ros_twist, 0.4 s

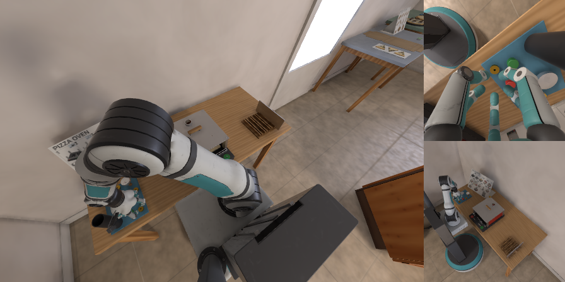R 304 404 99, 1 0 -100, 100 3 1, 38, tips 0 -27 147, 25 -8 146, 16 22 147, -15 22 146, -25 -8 147. Base. Camera 1 152 844, 47 -30 -83, -53 -85 0

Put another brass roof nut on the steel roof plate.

twist: {linear: {x: 0.001, y: 0.000, z: -0.015}, angular: {x: 0.00, y: 0.00, z: 0.00}}
gripper: {position: 0.038}
thumb: {thumb_x: 0.000, thumb_y: 0.000, thumb_z: 0.000}
index: {index_x: 0.000, index_y: 0.000, index_z: 0.000}
middle: {middle_x: 0.000, middle_y: 0.000, middle_z: 0.000}
ring: {ring_x: 0.000, ring_y: 0.000, ring_z: 0.000}
little: {little_x: 0.000, little_y: 0.000, little_z: 0.000}
cmd_vel: {linear: {x: 0.000, y: 0.000}, angular: {z: 0.000}}
